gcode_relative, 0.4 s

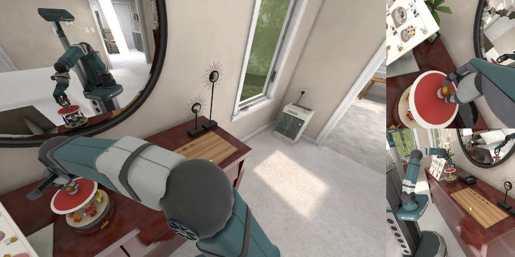R 295 604 217, 0 0 -100, 39 92 0, 4, tips 3 33 125, 26 60 126, 6 44 69. Base. Camera 27 174 675, 80 0 -60, 0 -100 0

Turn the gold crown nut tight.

G91 G1 X0.0 Y0.0 Z0.0 A0.0 B0.0 C0.0 S0.0
M100 (thumb) 6.4 -0.5 -0.8
M100 (index) -6.6 1.4 0.3
